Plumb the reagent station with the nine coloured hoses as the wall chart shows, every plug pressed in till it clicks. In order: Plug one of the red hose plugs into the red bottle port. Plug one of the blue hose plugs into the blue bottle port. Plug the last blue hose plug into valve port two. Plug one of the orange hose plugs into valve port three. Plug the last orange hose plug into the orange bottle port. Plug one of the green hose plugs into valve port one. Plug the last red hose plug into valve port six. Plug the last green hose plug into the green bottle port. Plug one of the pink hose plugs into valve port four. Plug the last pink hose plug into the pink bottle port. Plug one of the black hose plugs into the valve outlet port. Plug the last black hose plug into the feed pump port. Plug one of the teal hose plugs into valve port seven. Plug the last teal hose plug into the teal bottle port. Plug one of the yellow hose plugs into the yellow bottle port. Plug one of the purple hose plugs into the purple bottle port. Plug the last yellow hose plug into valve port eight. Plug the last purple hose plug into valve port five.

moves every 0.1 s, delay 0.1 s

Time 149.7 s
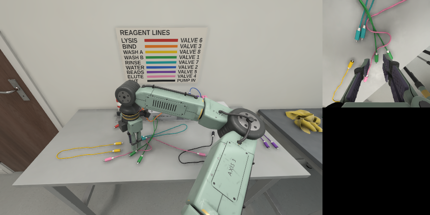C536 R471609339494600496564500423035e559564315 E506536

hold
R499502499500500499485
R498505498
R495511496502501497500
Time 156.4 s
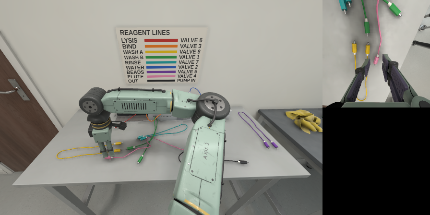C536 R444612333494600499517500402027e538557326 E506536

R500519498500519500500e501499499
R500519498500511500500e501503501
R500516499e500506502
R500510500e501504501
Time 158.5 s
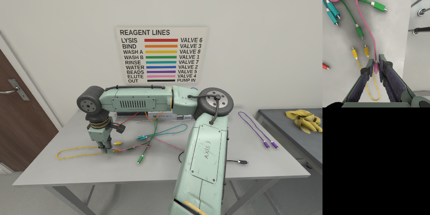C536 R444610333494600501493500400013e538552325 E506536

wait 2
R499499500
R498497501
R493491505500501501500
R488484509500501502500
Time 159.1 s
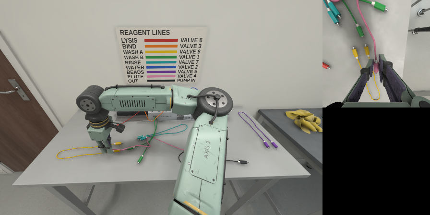C536 R444609333494600501493500400013e538552325 E506536

R482476514500502503500
R478472518500503503500e481498507
R474475522500504503500e475505511
R471480524501505503500e471505511
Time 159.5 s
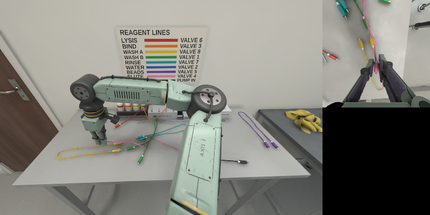C536 R437600339490600500490499400013e532550327 E506536

R469489525501505502500e470502509
R469496526501506502500e469498507
R467500528501506502500e467499506
R467503528501506502500e467501505
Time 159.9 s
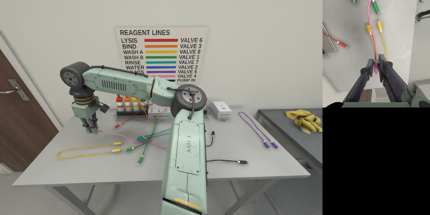C536 R425595349487599501483499401013e520552331 E506536

R468505525501505501500
R468506523501504501500
R469509518501503500500
R471512515
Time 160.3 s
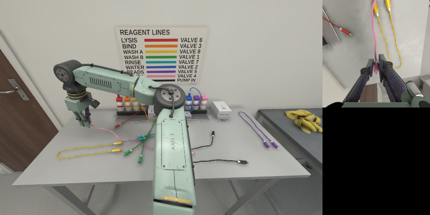C536 R412596360486599502476499403013e505553333 E506536

R471514512e467506501
R472516511501500499500e468506499
R472516510e467507498
R472515510500500499500e466509496
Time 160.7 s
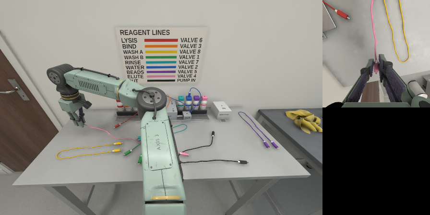C536 R400601366488599503475500403013e491556334 E506536

R472515510500500499500e465508494
R473515510
R475516508501500499500
R479517506
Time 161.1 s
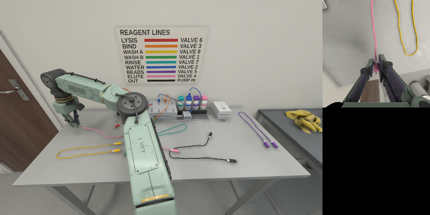C536 R388608370489599502475499403013e476560332 E506536

R483518504
R486519503500500500500
R488518502500500499500
R490517501
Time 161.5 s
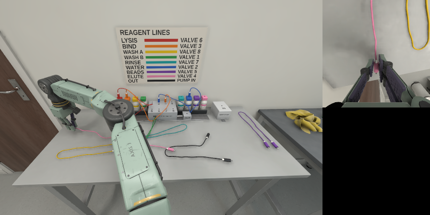C536 R381615372490600502475500403013e466564329 E506536

R492514500
R494511500
R496507500
R498503501
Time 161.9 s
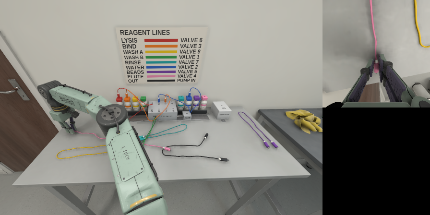C536 R377621373491600502475500403013e461568328 E506536

hold
hold
hold
hold
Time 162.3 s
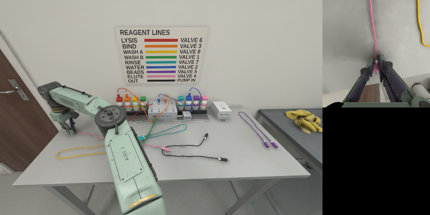C536 R377622373491600502475500403013e461569327 E506536

R500500500500500500514
R500500500500500500511
hold
hold
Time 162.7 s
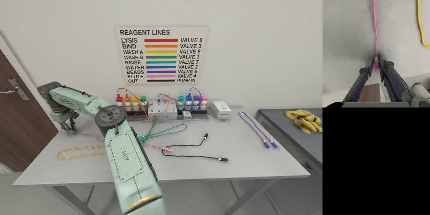C536 R377622373491600502475500403020e461569327 E506536

R500499500
R500498500
R500492499
R501484499500499500500
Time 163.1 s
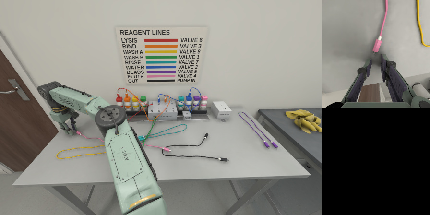C536 R377621373491600502475500403024e461568327 E506536

R506475497500496500521e507484500
R515467494500491500500
R528464490500486500500
R540467485499482499500
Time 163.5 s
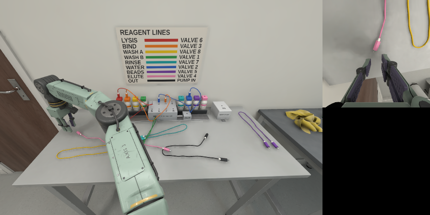C536 R380612372491600502481500402031e464563328 E506536

R549474481499479499500e557483514
R554481478499478499500
R557486477498478500500
R558490477498478500500e561498505
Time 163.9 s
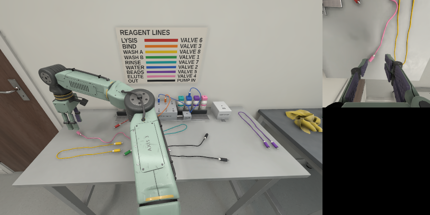C536 R398601364491600500509501400045e487556333 E506536

R561493477498478499500e561499501
R560495476498477499500e559502497
R559497476498477500500e557507495
R560500476498478500500e556510492
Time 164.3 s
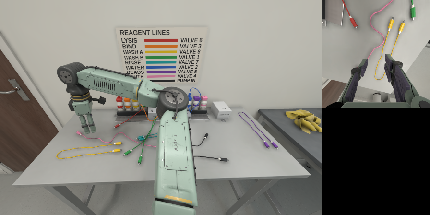C536 R422597354492600496539500408045e512556334 E506536

R559502477498478500500e554513489
R558504477498478500500e553514485
R560507477498477501500e557503476
R559510476498478501500e555505473
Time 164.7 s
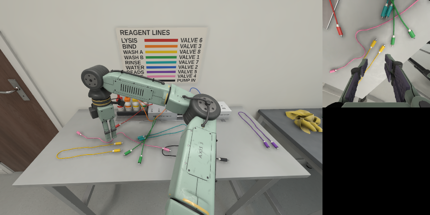C536 R446598344493600493566499425045e536560328 E506536

R557513477498478501500e553505469
R551516479498480501500e546507469
R541517484498484501500e537510473
R530516488498488501500e526515481
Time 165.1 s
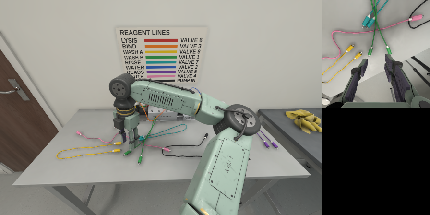C536 R469603334493599490585500448045e558562316 E506536

R519512493499492500500
R510507496
hold
R501501500
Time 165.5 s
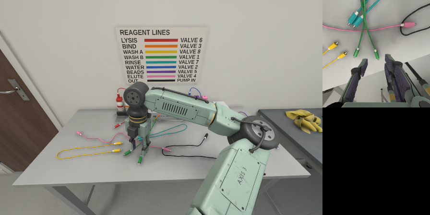C536 R478608330494599488591500459045e565567310 E506536

hold
hold
hold
R500501500500498500478
R500504501500494500500
